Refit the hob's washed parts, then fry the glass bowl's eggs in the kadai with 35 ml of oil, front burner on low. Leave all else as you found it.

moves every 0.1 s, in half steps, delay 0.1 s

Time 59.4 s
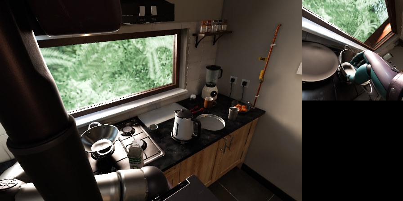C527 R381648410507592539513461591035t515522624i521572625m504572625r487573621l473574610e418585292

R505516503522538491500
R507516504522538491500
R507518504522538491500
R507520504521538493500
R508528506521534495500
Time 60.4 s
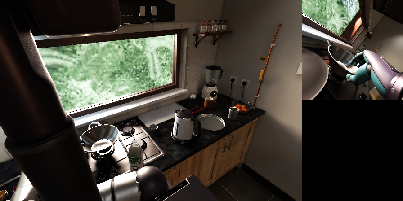C527 R385663416533579552542438567035t515522624i521572625m504572625r487573621l473574610e410616302

R519548525
R519544525
R520544523
R520544523
R520544523
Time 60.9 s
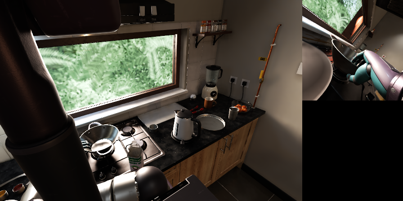C527 R389673422534579552542438566035t515522624i521572625m504572625r487573621l473574610e410622306

R518544522
R518540522
R512526515
hold
hold
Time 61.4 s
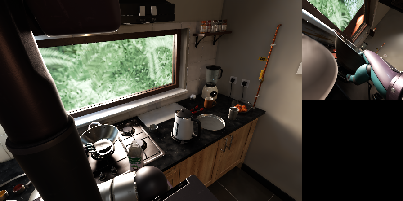C527 R391681426533579552542438567035t515522624i521572625m504572625r487573621l473574610e410626310

hold
R503502499t500505500i500495500m500496500r500496501l500497500
hold
Rt500505500i500495500m500496500r500495500l500497500
Rt500504500i500495500m500496500r500494500l500495500
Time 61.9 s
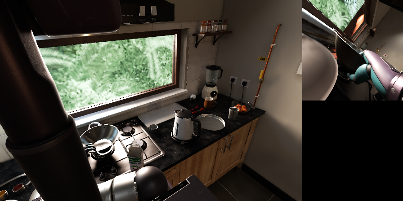C527 R392681426533579552542438567026t515527624i521567625m504568625r487569622l473571610e410626310

Rt500504500i500495500m500496500r500494500
Rt500504500i500495500m500496500r500495500l500495500
Rt500504500i500495500m500496500r500494500l500500499
Rt500503500i500495500m500496500r500494500
Rt500504500i500494500m500496500r500494500l500502500
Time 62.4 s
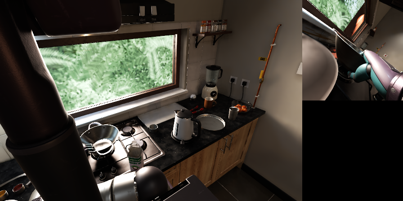C527 R391681426533579552542439567013t515533624i521559626m504562625r487559622l473567609e410626310

Rt500504500i500494500m500496500r500494500
Rt500504500i500494500m500496500r500494500
Rt500504500i500497499m500496500r500499499
Rt500504500i500499499m500496500
Rt500504500m500496500
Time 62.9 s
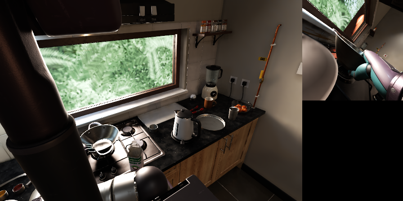C527 R392681427533579552542438567002t515538624i521555626m504555625r487556622l472568609e410626310

Rt499500500m500496500
Rt500507497i500495498m500499499
Rt503524490i499486495m500495497r501497499l500499500
Rt505537479i498479490m501490494r501494498l500498500
Rt506541475i498476488m501489494r501494497l500497500
Rm501489494r501494497
R503496499m500489494l501497499
R505488503i498476487
R507476504
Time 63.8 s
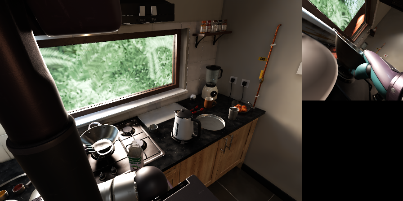C527 R392681427533579551542439567000t516542624i521553625m505553624r488556621l473564609e410626310

R510462507
R512452508
R511448510t506541474i499479489m500492496r500497499
R506442505
R504440502505502498500t506544472i499481490m500494497r500499500
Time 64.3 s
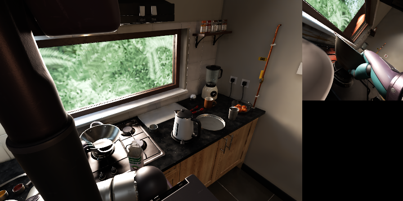C527 R393675428532580551542440568000t516539625i520551624m505550623r488553620l473563608e409620309

R504440497
R503440495t505544473m500496498r500498499
R500442496
R499450493507500495500t505545472
R500460496508500493500
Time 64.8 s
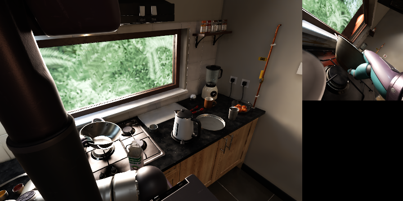C527 R393664428532580550544441568000t517538625i521551624m505549623r488551619l473564608e409613308

hold
hold
hold
R504492497t504545472i499482490m500497498r500499500
hold
R510492498507500495500
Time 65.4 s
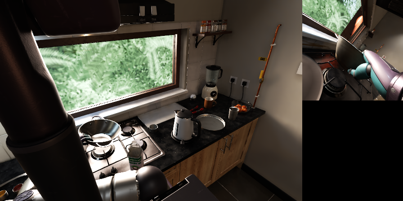C527 R393661428533580551543439567000t517538625i520551624m504549623r488551620l473564608e409613307

R519492498508498493500
R535494502
R550494503
R566494507507498495500t503545472i499483491m500498499r500498499e504504479
R580494507507496495500e504504475
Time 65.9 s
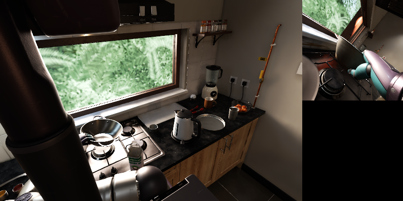C527 R398661429533579552542438567000t517538625i520551624m504549623r488551620l473564608e410613305

R588494508e505508473
R592494508507496495500e504516475
R594496509507496495500e505518478
R592494508508496493500
R593496507508496493500
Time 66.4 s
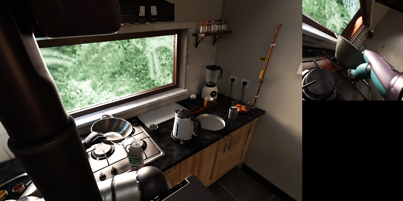C527 R416662432531578554539438568000t517538625i522551624m504549623r488550620l473564608e410612301

R595496508508496493500t501545472i497484492m500499499l501499500e503530490
R595496508507496495500e502526492
R594494509507496495500
R594496509507496495500t502545471i498483491r501498499e500534504
R594496509509496496500e499534506
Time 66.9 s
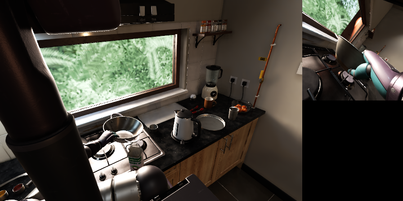C527 R436663434530577556536437568000t517538625i521551624m504550623r488550620l473563608e410613302

R592498508e498536508
R587498506509496496500e499538511
R572508503e501546512
R551520501e502548510
R528532498e504552502
